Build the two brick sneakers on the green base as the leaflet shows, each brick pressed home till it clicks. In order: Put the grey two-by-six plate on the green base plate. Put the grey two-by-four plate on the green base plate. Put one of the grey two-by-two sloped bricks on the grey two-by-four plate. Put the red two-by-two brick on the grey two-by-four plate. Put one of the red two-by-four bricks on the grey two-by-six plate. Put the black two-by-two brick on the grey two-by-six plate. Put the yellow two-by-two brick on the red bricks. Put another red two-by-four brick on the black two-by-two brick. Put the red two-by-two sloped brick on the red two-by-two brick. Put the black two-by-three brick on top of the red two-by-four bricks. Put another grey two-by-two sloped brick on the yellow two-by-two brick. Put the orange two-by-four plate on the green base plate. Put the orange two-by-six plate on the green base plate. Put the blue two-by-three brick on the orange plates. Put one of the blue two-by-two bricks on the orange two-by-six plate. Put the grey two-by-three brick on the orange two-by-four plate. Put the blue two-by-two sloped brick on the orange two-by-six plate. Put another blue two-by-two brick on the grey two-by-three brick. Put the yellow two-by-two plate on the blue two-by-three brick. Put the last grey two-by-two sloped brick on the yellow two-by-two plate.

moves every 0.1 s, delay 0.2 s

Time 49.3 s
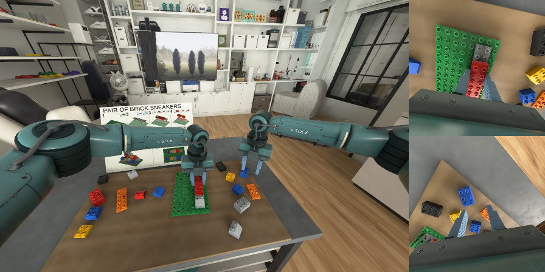C530 R545600352500600500590500456044e603540303 L493609343499600501600501510031e435535300

hold
L499507500500500500513
L499501501
L501497501
L501493500500500500500
L500491500
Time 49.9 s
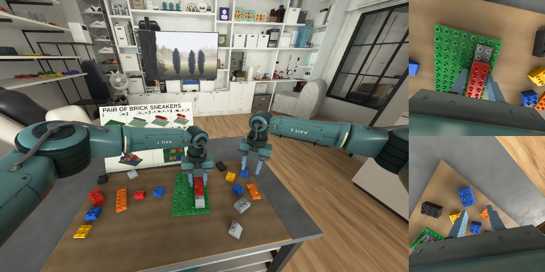C530 R545600352500600500590500456044e603540303 L492610343499600500600501510044e435535299

L499485501
L498481500
L493482500
L478489501500498500500
L462496503500496500500
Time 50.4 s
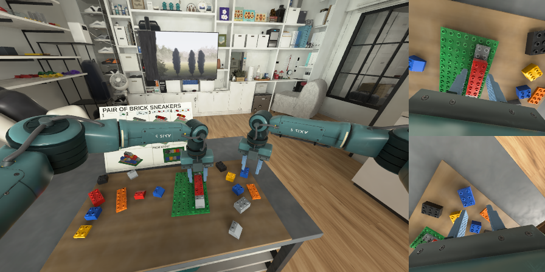C530 R545600352500600500590500456044e603540303 L492603343499600500599501510044e434532299

L447500504500495500500
L438501505500495500500
L435502504500494500500
L434502504500494500500
L433503505500494500500
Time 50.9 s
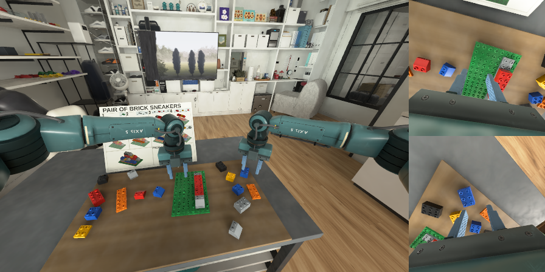C530 R545600352500600500590500456044e603540303 L470601344499600501599501517044e417529294

L435504505500494501500e468502481
L434504504500494501500e472502482
L434503505500494500500e474503481
L434503505500494500500e477505482
L435504504500494500500e481505484
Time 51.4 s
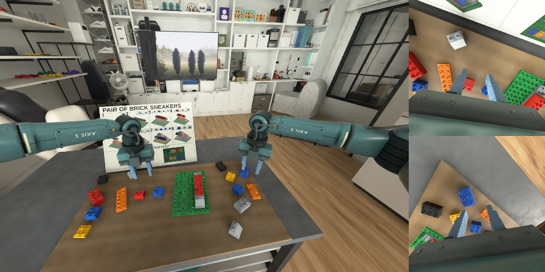C530 R545600352500600500590500456044e603540303 L435602346499600500596501528044e397530284

L437504504500495501500
L441503504500495501500
L455503503500496500500
L473502501500497500500
L487501501
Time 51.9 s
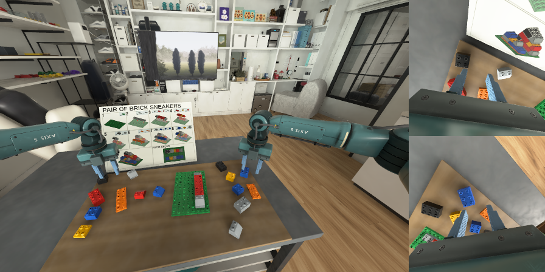C530 R545600352500600500590500456044e603539303 L400604348499600500593501537044e387533276

hold
hold
hold
L500511500
L500521500500501500500
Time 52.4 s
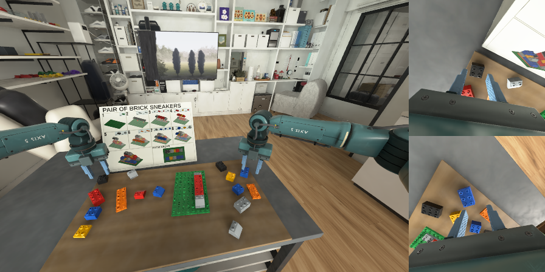C530 R545600352500600500590500456044e603539303 L393604348499600500592501540044e386535275

L500520500
L500511501500500500460
L500505500500500500460
L500502500500500500461
L500500500
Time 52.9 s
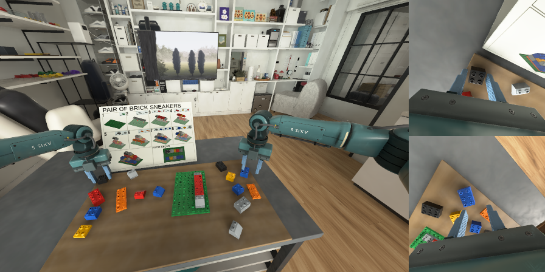C530 R545600352500600500590500456044e603539303 L393611348499600500592501539039e387538276

hold
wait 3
L500499500
L502493500
L507485500
L521475501500502500500
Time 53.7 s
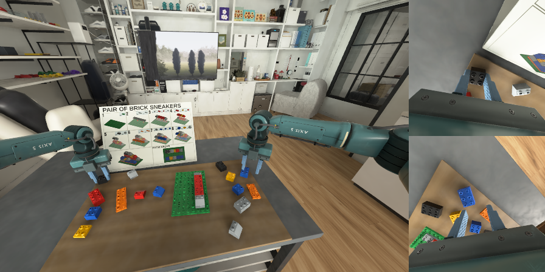C530 R545600352500600500590500456044e603539303 L393611348499600500592501539031e387538276

L537470502500504500500
L553472503500505500500
L562480504500505500500
L566490504499506500500e525489519
L565497504499506500500
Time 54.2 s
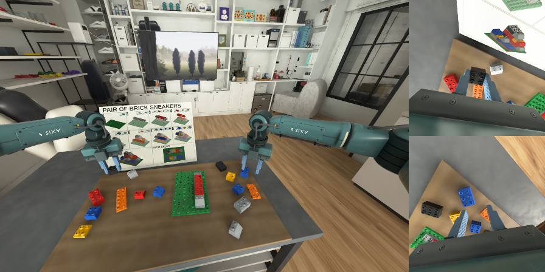C530 R545600352500600500590500456044e603539303 L411598350499600500594501534031e390532278

L565500504500506500500
L565501504500506499500
L565501504500506499500
L565500504500505500500
L566500504500505500500
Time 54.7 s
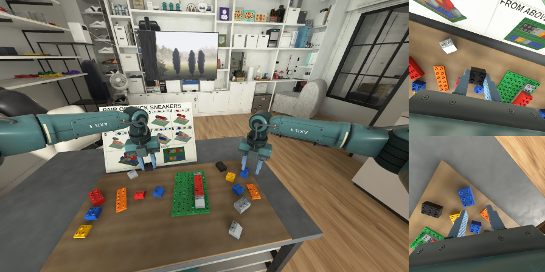C530 R545600352500600500590500456044e603540303 L446597352499600500597501523031e405529289

L565500504500506499500
L562500504500506499500
L557501504500505500500
L545509502501504500500
L528518501
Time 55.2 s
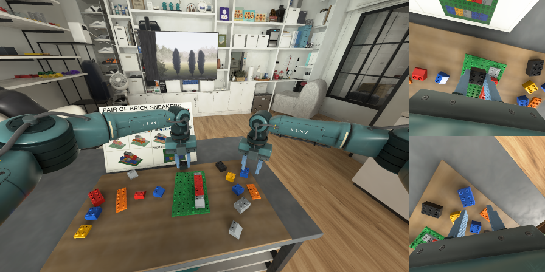C530 R545600352500600500590500456044e603540303 L481597355499600499599501513031e430531298

L512522502500501500500
L504521501
L501513500
L499505500
hold
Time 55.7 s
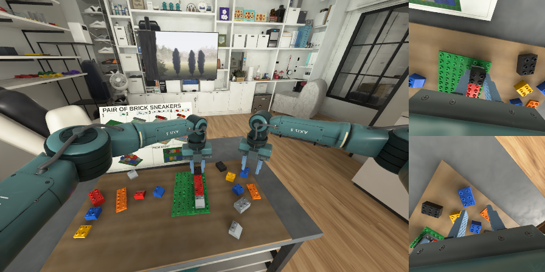C530 R545600352500600500590500456044e602540303 L492606356498600499599502510031e444538300

hold
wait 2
L501503497
L501505495
L502504496
L503501499
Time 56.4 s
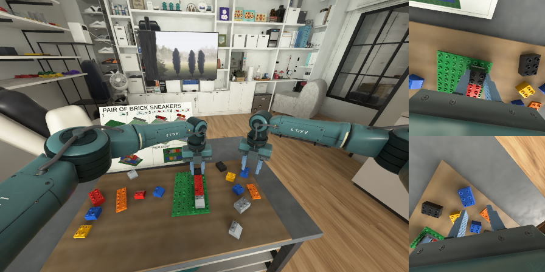C530 R545600352500600500590500456044e603540303 L492607355499600500600501510031e443538300

L500501499
L496501500
L496506500
L499512501
L500512501
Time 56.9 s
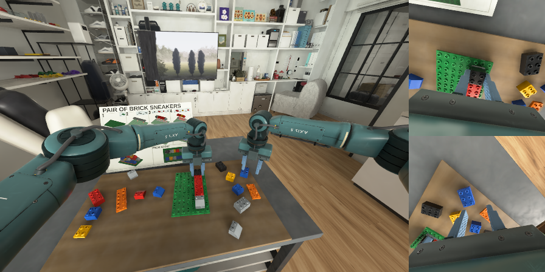C530 R545600352500600500590500456044e602540303 L491608354499600500600501510031e442539300

L500510501
L500510501500500500500
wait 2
R500501501 L500505501500500500514
L500501501
R500501501 L500500501
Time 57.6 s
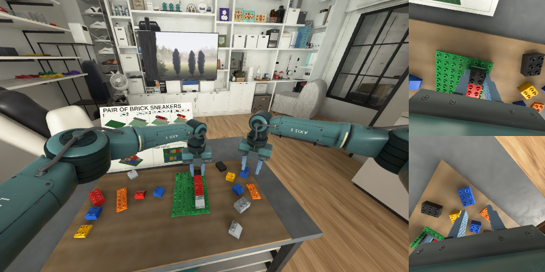C530 R545600352500600500590500456044e603540303 L491609355499600500599501510031e443539301

R499501500
R497501500 L501494500
R495502500 L500490500
R494502500 L499485500500501500500
R492502500 L496481499500503500500
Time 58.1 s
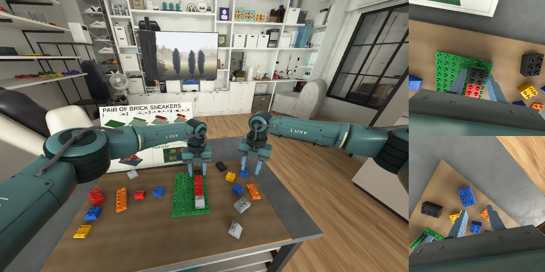C530 R545600352500600500590500456044e602540303 L491608355499600500599501510045e442539300

R491502501 L487484497500509500500
R490501501 L477489494500517500500e475487497
R490501500 L464496490500526500500
R490501500 L454500487500534500500
R490502501 L446503485500540500500
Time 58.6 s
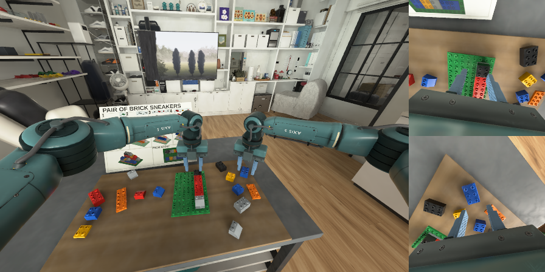C530 R541601352500600500590500456044e599540305 L486600353499600500600501496045e436533299

R490502501 L444503484500543500500
R491502500 L442502483500545500500
R491501500 L442502483500544500500
R491501501 L441503483500545501500
R490501501 L441503483500545501500e459501470
